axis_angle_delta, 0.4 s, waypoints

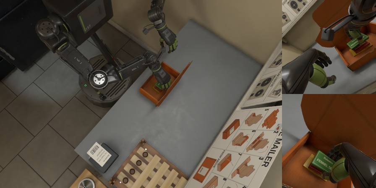R 548 78 881, 0 0 -100, 100 4 0, 45, tips 15 17 124, 21 77 125, 4 77 125, -13 77 121, -28 74 110. L 442 229 959, 11 0 -99, -99 1 -11, 36, tips 15 -21 124, 21 -73 126, 4 -73 125, -12 -73 122, -28 -75 110. Base. Camera 721 -373 1982, -19 26 -95, 76 65 3

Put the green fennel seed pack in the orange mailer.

right position: 0.2 0.4 -3.2; rotation: 0.69 -0.71 0.12 0.5; gripper: 3.0; thumb: -0.2 1.7 -0.3; index: 0.0 -1.0 -0.2; middle: 0.0 -0.6 -0.1; ring: 0.0 -0.3 0.0; little: 0.0 0.0 0.0
left position: 0.0 -0.1 0.0; rotation: 0.82 -0.53 -0.22 0.1; gripper: 3.7; thumb: 0.0 0.1 0.0; index: 0.0 0.0 0.0; little: 0.0 0.0 0.0
base: 0.0 0.0 0.0
